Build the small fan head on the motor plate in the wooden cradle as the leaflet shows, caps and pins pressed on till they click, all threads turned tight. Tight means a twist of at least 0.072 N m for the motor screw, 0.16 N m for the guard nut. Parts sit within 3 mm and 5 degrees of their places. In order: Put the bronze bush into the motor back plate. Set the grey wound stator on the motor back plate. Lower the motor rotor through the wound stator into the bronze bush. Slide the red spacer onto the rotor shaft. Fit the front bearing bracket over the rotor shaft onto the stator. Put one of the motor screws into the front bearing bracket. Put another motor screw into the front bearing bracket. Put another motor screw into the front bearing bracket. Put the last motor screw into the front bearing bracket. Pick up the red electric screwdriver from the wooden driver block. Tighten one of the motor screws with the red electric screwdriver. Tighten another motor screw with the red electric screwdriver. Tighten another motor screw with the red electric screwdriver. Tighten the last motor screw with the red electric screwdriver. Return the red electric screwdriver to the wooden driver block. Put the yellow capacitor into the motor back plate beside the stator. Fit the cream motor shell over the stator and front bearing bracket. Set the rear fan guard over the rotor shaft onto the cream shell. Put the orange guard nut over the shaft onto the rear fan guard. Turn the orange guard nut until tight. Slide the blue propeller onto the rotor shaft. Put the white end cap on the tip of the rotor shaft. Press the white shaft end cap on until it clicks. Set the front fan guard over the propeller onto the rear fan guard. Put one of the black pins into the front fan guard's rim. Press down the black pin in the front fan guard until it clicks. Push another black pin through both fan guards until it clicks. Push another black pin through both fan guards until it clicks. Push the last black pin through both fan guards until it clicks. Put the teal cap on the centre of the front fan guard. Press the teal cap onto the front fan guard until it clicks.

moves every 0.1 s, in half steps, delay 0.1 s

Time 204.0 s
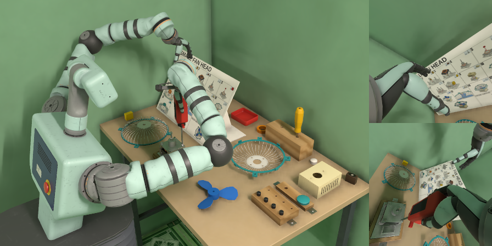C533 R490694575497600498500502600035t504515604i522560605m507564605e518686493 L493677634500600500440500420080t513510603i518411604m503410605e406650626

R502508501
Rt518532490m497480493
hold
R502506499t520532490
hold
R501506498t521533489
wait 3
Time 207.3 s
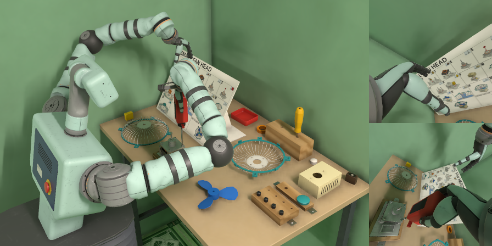C533 R491694575498600498489502599036t512513604i519561605m505563605e518687494 L493676634500600500440500420080t513510603i518411604m503410605e406649626

R498496499500474500500
R496496499500474500500
R496496499500480500500
R496496499500492500500t510533489i499484496m500485495
hold
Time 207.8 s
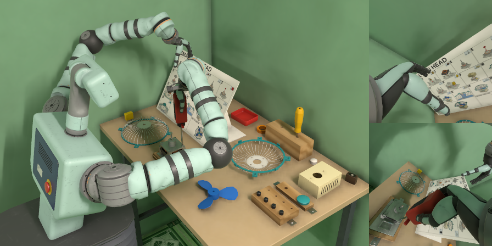C533 R491694575499600497467502594035t520514604i518562605m504561604e518689497 L493677634500600500440500420080t513510603i518411604m503410605e406649626

Rt506533489m500486495
hold
Rt505533489
hold
R499494498500500500500t504533490
R499492498500494500500
R499488498500488500500t502532490
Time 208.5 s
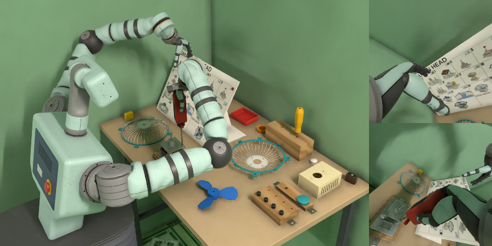C533 R491694575499600497464503593035t520514605i518563605m504561605e517689497 L493677634500600500440500420080t513510603i518411604m503410605e406649626

R499484498500484500500
R496474499500486500500t500532490
R494466500
R491464508t496532490
R486464519500504500500
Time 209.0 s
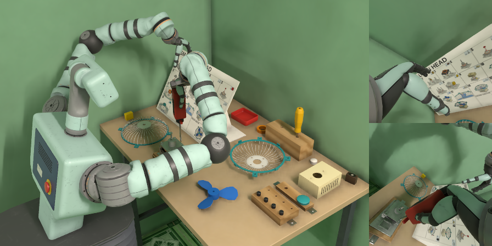C533 R490689576499600497456503590035t522514605i518563605m503560605e516687499 L493676634500600500440500420080t513510603i518411604m503410605e406649626

R478476531500506500500t495532490i500483496m501487495
R471494542502508501500
R472504540502508501500t495532490
R477506529501506498500
R485504516
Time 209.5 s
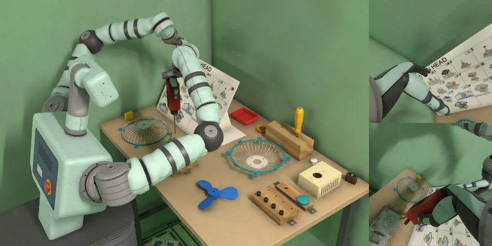C533 R484687586499600496461503592036t515514605i519563605m504562605e511682508 L493677635500600500440500420080t513510603i518411604m503410605e406649626

R492500506502502501500
hold
Rt499531490i500484496
hold
hold
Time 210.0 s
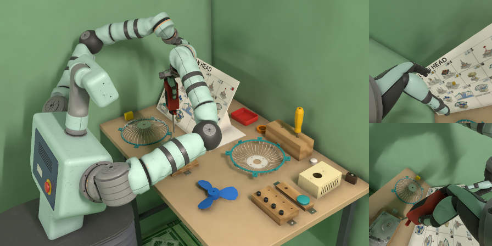C533 R483688587499600497462502592036t512514605i520563605m504563605e511682509 L493677634500600500440500420080t513510603i518411604m503410605e406649626

hold
hold
R500506494502498499500
R498516493505498497500t503531490m500483493
R498516493
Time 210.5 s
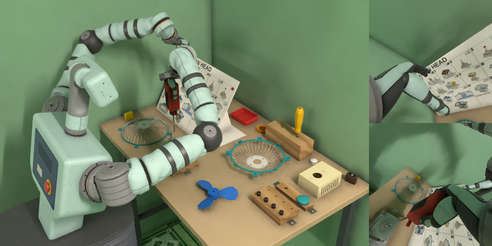C533 R483690587500600499461501592036t510514604i520562605m505563605e512684508 L493677635500600500440500420080t513510603i518411604m503410605e406649626

R497512495e502526501
R497506497e499518504
Rt504532490
hold
hold
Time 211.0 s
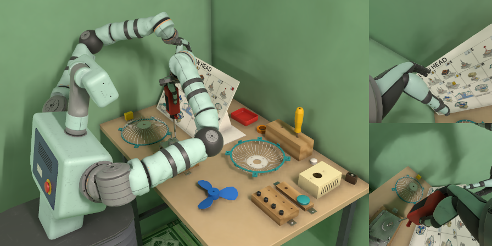C533 R482693587500600499461501592036t511514604i520562605m505563605e512687508 L493677635500600500440500420080t513510603i518411604m503410605e406649626

hold
hold
Rt505532490i498485496
hold
hold
R497494497502500501500
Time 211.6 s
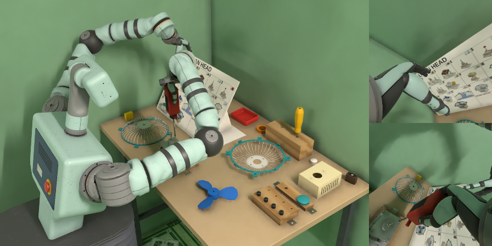C533 R482693587500600499461501592036t513514605i519562605m505562604e512687508 L493677635500600500440500420080t513510603i518411604m503410605e406649626

hold
hold
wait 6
R499494498498500501500
R499494498495500503500
hold
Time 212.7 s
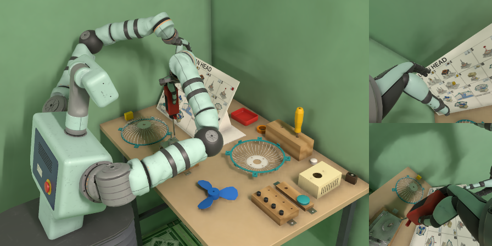C533 R482692587498600498461502592036t513514605i519562605m505562604e512687508 L493677635500600500440500420080t513510603i518411604m503410605e406649626

R499494498
hold
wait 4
R499498498
R499504498
R499506498
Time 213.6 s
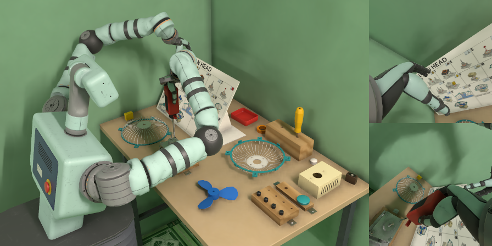C533 R482693587498600497461502592036t513514605i519562605m505562604e512687509 L493677635500600500440500420080t513510603i518411604m503410605e406649626

R499506496
R499508498
R501508498
hold
hold
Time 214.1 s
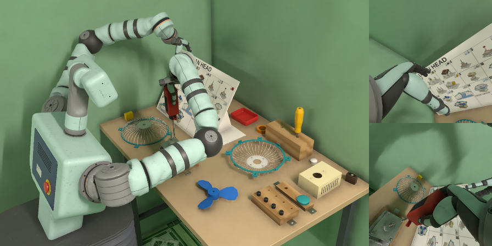C533 R482694587498600498461502592036t513513605i519562605m505562604e512688508 L493677634500600500440500420080t513510603i518411604m503410605e406649626

R500508500
Rt502532490m500485495
hold
hold
hold
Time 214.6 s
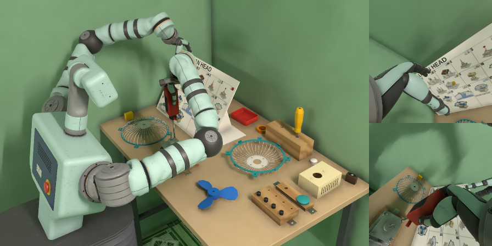C533 R482694587498600497461502592036t512513604i519562605m505562604e512688509 L493677634500600500440500420080t513510603i518411604m503410605e406650626

hold
hold
hold
R501508498
hold
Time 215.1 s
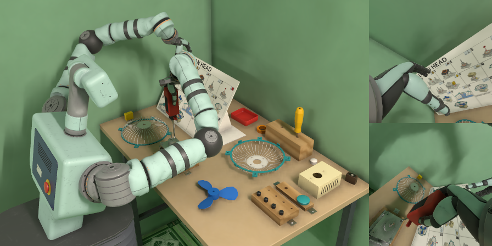C533 R482694587498600497461502592036t512513604i519562605m505562604e512688509 L493677634500600500440500420080t513510603i518411604m503410605e406649626

hold
hold
hold
R501508498
hold
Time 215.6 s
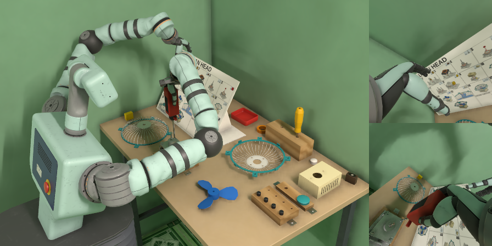C533 R482694587498600497461502592036t512513604i519562605m505562604e512688508 L493677634500600500440500420080t513510603i518411604m503410605e406649626

hold
hold
R501508498
hold
hold
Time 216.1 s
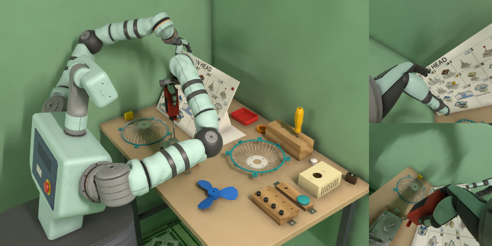C533 R482694587498600497461502592036t512513604i519562605m505562604e512688508 L493677634500600500440500420080t513510603i518411604m503410605e406649626

hold
R501508498
Rt505532490
hold
R502508499t510532491m498482494
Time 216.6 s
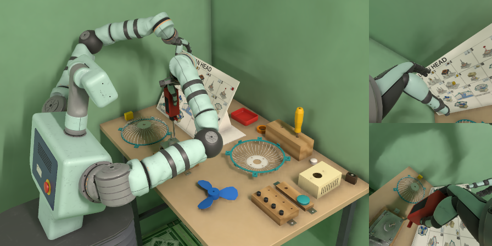C533 R482695587498600497461502592035t507514604i520561605m506564604e512688508 L493677634500600500440500420080t513510603i518411604m503410605e406649626

Rt513532491i498487497
Rt516531491m497480494
R502510501t519531491m497479493
hold
Rt520532490
hold
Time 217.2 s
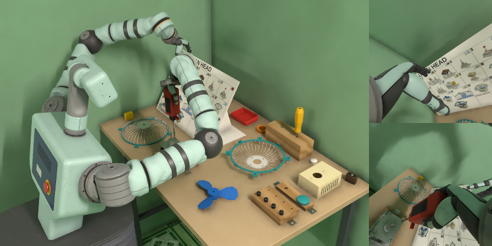C533 R482695587497600498459501591035t503515603i521560605m507565605e512689509 L493676634500600500440500420080t513510603i518411604m503410605e406649626

Rt521532490i497487497
Rt522533490
hold
Rt523533489
R502506499
R502502499
R502500499
hold
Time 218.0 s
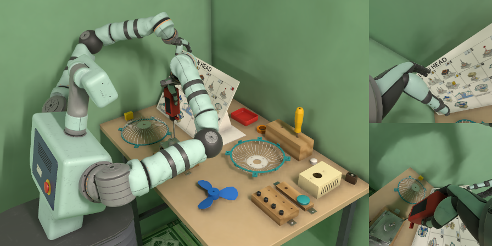C533 R482694587498600497458501591035t505515604i520561605m507565605e512689509 L493677634500600500440500420080t513510603i518411604m503410605e406650626

R501498498501502498500
R501498498501490498500
R501498498500480500500
R501498498500476500500i497485496
R499496498501474498500
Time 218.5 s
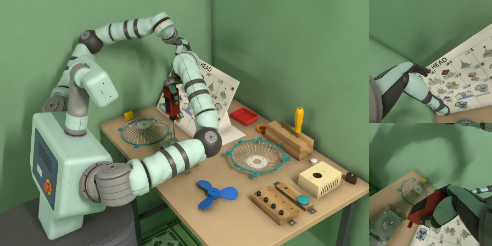C533 R482694587499600497444501583036t511514604i520561605m506563605e511689511 L493677635500600500440500420080t513510603i518411604m503410605e406649626

R497496497500474500500m498482493
R497496497500480500500
Rt513534488i499485496m499484494
hold
hold
